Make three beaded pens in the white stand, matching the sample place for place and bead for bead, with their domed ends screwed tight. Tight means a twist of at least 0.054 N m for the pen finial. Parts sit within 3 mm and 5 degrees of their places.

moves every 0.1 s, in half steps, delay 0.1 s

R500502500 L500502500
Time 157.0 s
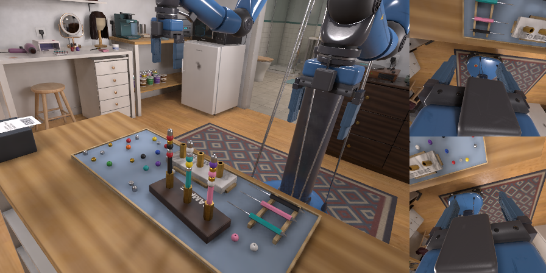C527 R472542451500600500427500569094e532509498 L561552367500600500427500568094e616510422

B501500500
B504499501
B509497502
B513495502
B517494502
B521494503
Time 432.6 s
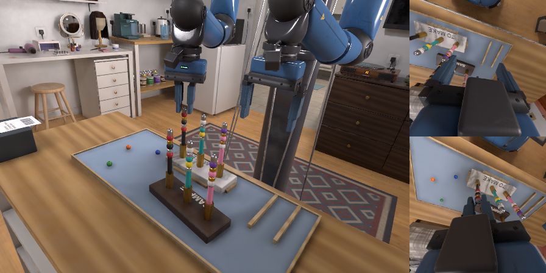C527 R491561401500600500599500489018e515514478 L537553373500600500584500445094e597515423

R501500501500416500500
R501500501500404500500
R503500503500400500500
R503500503500398500500
R501500501500398500500
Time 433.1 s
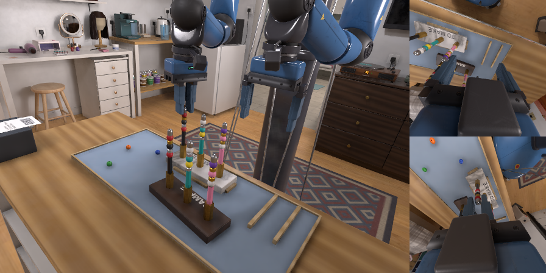C527 R491561401500600500578500562018e515514478 L537553373500600500584500445094e597515423

R501500501500398500500
R500498503500398500500
R500498503500398500500
R501500501500398500500
R501500501500398500500
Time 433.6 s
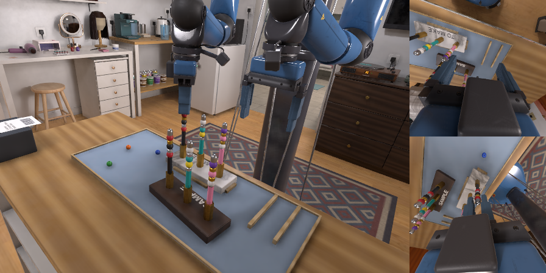C527 R491561401500600500492500600018e515514478 L537553373500600500584500445094e597515423

R501500501500398500500
R501500501500396500500
R501500501500398500500
R501500501500398500500
R501500501500398500500
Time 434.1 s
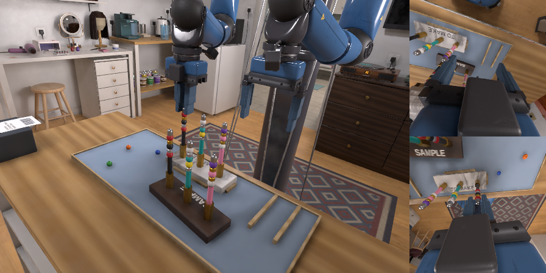C527 R491561401500600500412500548018e515514478 L537553373500600500584500445094e597515423

R501498501500398500500
R501498501500398500500
R501500501500398500500
R503500503499398501500
R501500501499396501500
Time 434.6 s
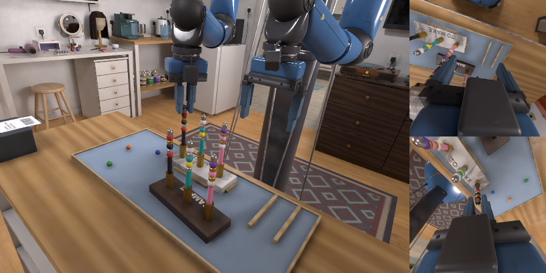C527 R491561401500600500411500454018e515514478 L537553373500600500584500445094e597515423

R501500501500396500500
R501500501500398500500
R500500503500398500500
R500500503500398500500
R501498501500398500500
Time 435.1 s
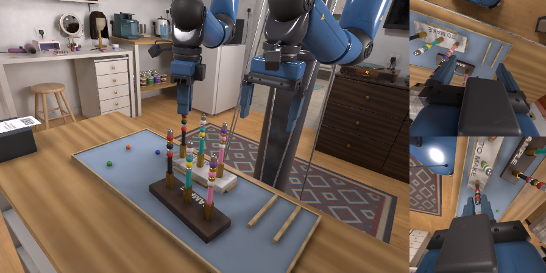C527 R491561401500600500490500401018e515514478 L537553373500600500584500445094e597515423

R501498501499400501500
R501500501499412501500
R503500503500428500500
R501500501500458500500
R501500501500486500500
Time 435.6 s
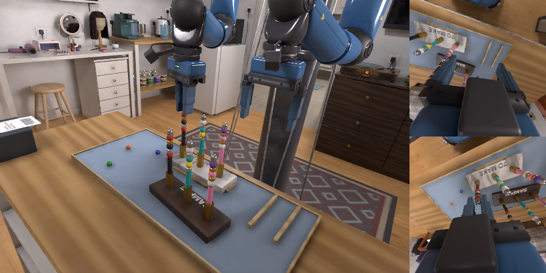C527 R491561402500600500569500428018e515514478 L537553373500600500584500445094e597515423

hold
R501500501500500500490
hold
hold
hold
hold
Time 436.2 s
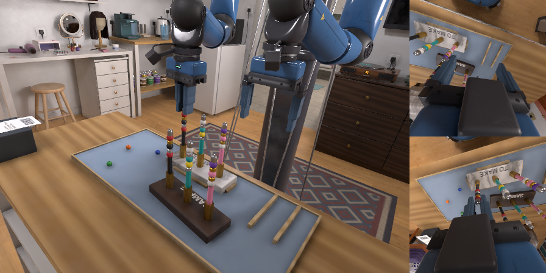C527 R491561401500600500574500432012e515514478 L537553373500600500584500445094e597515423

hold
R501498501500506500500
R501498501500530500500
R501500501500560500500
R501500501500582500500
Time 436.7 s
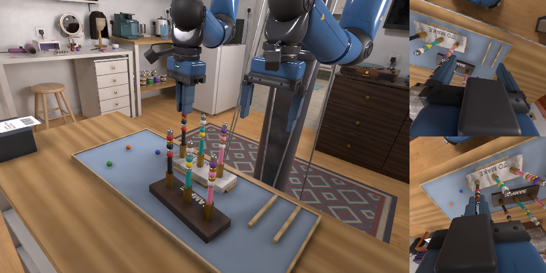C527 R491561401500600500561500421011e515514478 L537553373500600500584500445094e597515423

R501500501500596500500
R501500501500602500500
R501500501500602500500
R501500501500602500500
R503500503500602500500
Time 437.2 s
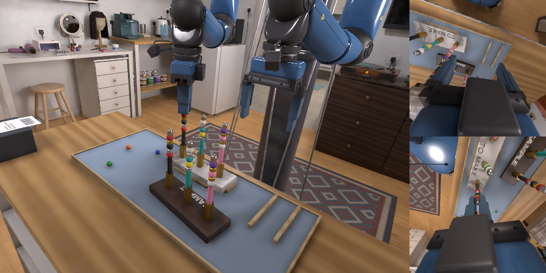C527 R491561401500600500474500404011e515514478 L537553373500600500584500445094e597515423

R503500503500602500500
R501500501500604500500
R501500501500604500500
R501500501500602500500
R501500501500602500500
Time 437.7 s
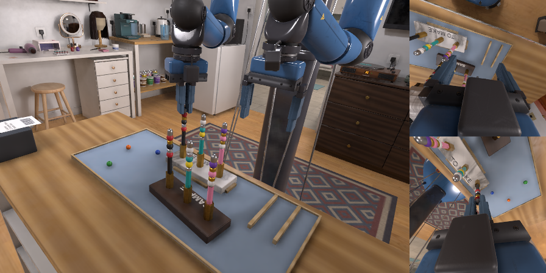C527 R491561401500600500405500469011e515514478 L537553373500600500584500445094e597515423

R501500501500602500500
R501500501500602500500
R501500501500602500500
R501500501500602500500
R501500501500604500500
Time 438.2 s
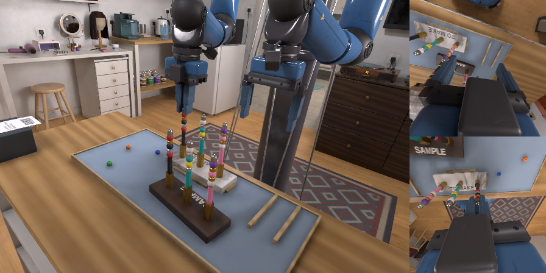C527 R491561401500600500421500561011e515514478 L537553373500600500584500445094e597515423

R501498501500604500500
R503498503499602499500
R501500501499602501500
R501500501499604501500
R501500501500604500500
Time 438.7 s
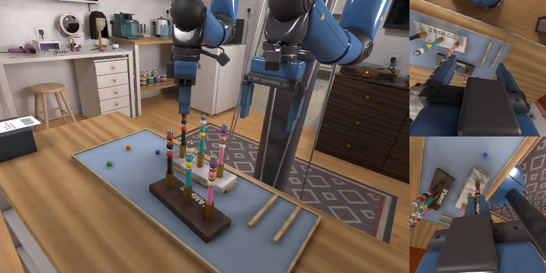C527 R491561401500600500507500600012e515514478 L537553373500600500584500445094e597515423

R501500501500602500500
R501500501500602500500
R501500501500602500500
R501500501500602500500
R501500501499600501500
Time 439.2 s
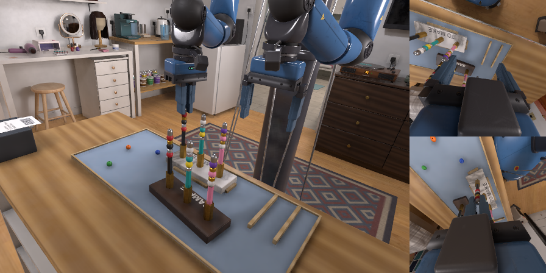C527 R491561401500600500587500549012e515514478 L537553373500600500584500445094e597515423

R501500501499590501500
R501500504500574500500
R501500504500542500500
R501500501500514500500
hold
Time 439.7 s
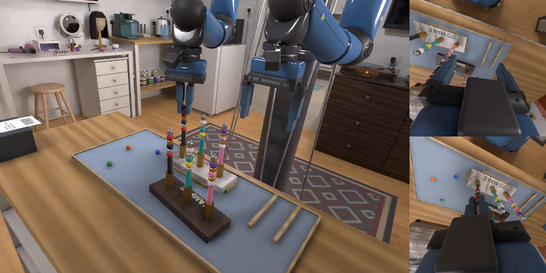C527 R491561401500600500599500488011e515514478 L537553373500600500584500445094e597515423

hold
R501500501500500500507
hold
hold
hold
R501498501500494500500
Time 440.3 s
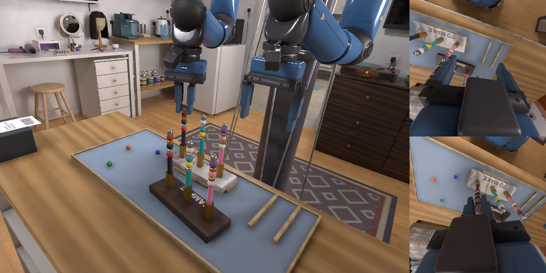C527 R491561401500600500599500487018e515514478 L537553373500600500584500445094e597515423

R501498501500468500500
R501500501500442500500
R503500503500430500500
R501500501500432500500
R501500501500458500500
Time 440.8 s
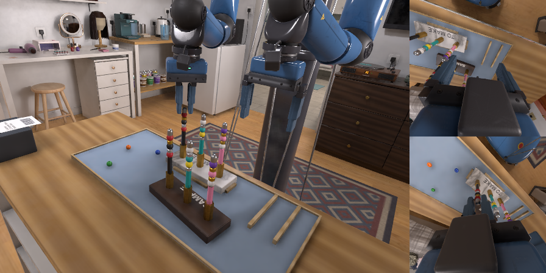C527 R491561401500600500597500524018e515514478 L537553373500600500584500445094e597515423

hold
hold
hold
hold
R500498503
R503488503
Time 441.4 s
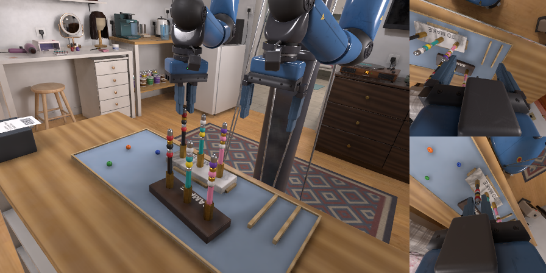C527 R491561401500600500591500542018e515514478 L537553373500600500584500445094e597515423

R506476506496498501500
R517468512491498506500
R532462522487500513500
R548460532480500517500
R559462538476500521540
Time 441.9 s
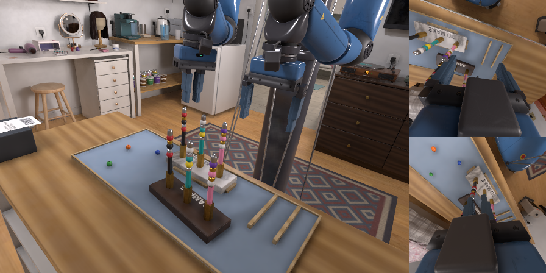C527 R496553404493599492590509542018e517515483 L537553373500600500584500445094e597515423

R556468538477500519540
R546474530480500517540
R531482520486500511540
R520488512491500506540
R508496506496500501539
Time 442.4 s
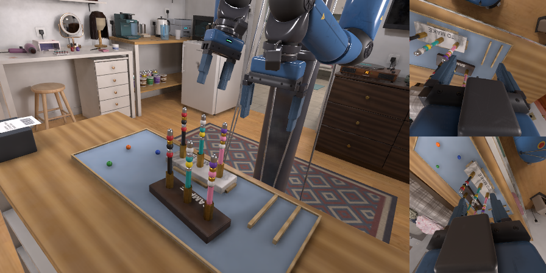C527 R507545412479594474587530538062e521515503 L537553373500600500584500445094e597515423

R503500503499500501500
hold
hold
hold
hold
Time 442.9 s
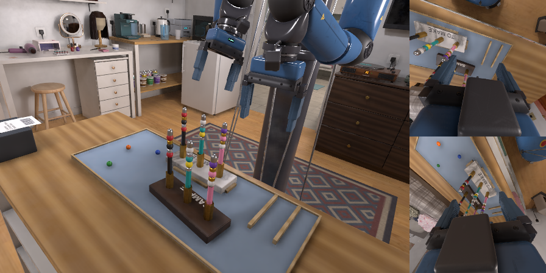C527 R508545413478594473587531538094e520515505 L537553373500600500584500445094e597515423

hold
hold
hold
hold
hold
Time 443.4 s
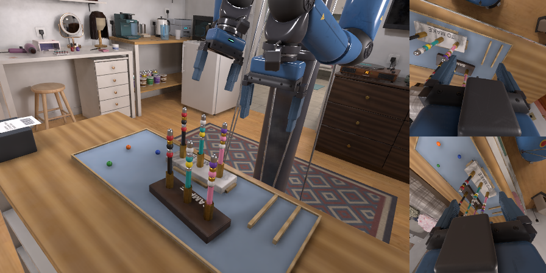C527 R508545413478594473587531538094e520515505 L537553373500600500584500445094e597515423

hold
hold
hold
hold
hold
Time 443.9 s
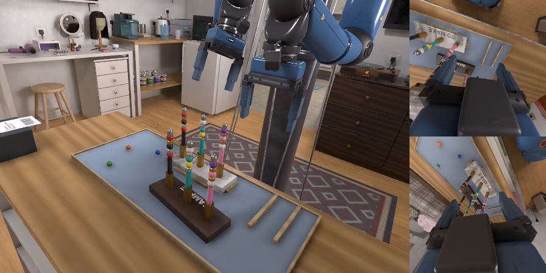C527 R508545413478594473587531538094e520515505 L537553373500600500584500445094e597515423

done
